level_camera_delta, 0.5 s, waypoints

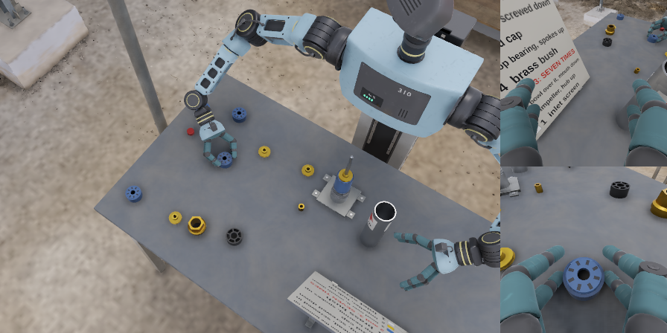R -129 1443 766, 42 50 -75, -87 0 -49, 44, tips 19 -30 131, 19 30 131, -19 33 131, -19 -33 131. L 368 1255 351, -87 50 2, 2 0 100, 112, tips 19 66 131, 19 -66 131, -19 -66 131, -19 66 131. Base. Camera 1477, -3 89 45, 100 3 0

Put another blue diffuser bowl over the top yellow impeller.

R507464498500494500501t500499500i500501501m500497500r500504500 L500500500 B500500500
